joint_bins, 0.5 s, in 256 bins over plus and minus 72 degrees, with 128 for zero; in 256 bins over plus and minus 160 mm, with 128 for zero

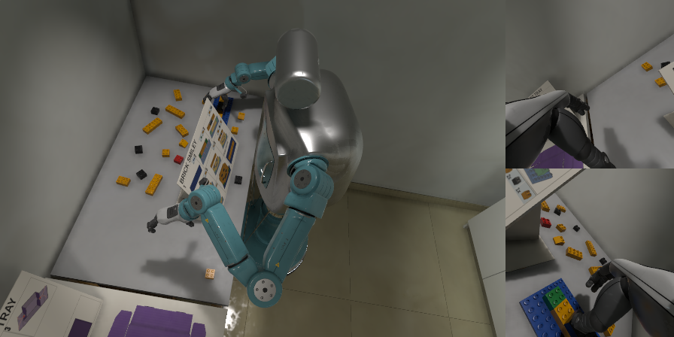R joints -49 39 33 128 46 -43 4, 279 -433 81, 5 0 -100, 100 0 5, 53, tips 15 13 124, 21 80 125, 5 81 125. L joints 50 52 -42 130 41 -93 55, 463 233 243, 0 0 -100, -100 0 0, 96, tips 15 12 123, 21 -106 124, 4 -106 125. Torso joints 314. Base. Camera 368 666 1232, -16 -53 -83, -99 12 11

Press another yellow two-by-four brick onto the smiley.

179 160 82 108 143 125 119 140 128 128 128 128 128 128 128 128 128 128 128 128 128 128 128 128 255 128 128 128 128 128 128 128 128 128 128 128 128 128
